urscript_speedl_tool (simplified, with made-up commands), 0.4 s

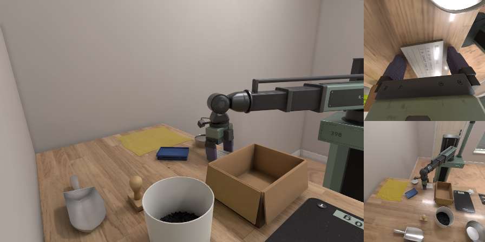R 129 319 663, 5 100 -5, 71 0 71, 93. Base. Camera 336, -1 28 96, 100 4 0

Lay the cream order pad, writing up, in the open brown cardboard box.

speedl(in_tool([0.000, 0.000, 0.000, 0.00, 0.00, 0.00]), a=5)
rq_move(62)
set_base([0.000, 0.000, 0.000])
